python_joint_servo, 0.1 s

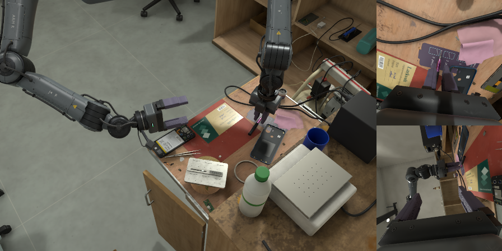R joints 51 27 -80 80 -11 37 -42, 502 99 897, 0 100 0, 0 0 -100, 92. L joints 86 48 -113 79 -64 3 70, 523 380 779, 0 0 -100, 78 62 0, 17. Torso joints 372. Camera 1135 -69 1696, -57 17 -80, 29 96 -1
right.servo_j([0.882, 0.471, -1.399, 1.388, -0.196, 0.650, -0.728])
right.gripper.move(0.092)
left.servo_j([1.509, 0.840, -1.976, 1.372, -1.124, 0.048, 1.224])
left.gripper.move(0.017)
torso.move(0.372)

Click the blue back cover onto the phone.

right.servo_j([0.884, 0.472, -1.399, 1.387, -0.197, 0.650, -0.728])
left.servo_j([1.527, 0.784, -1.964, 1.231, -1.162, 0.111, 1.185])
left.gripper.move(0.057)
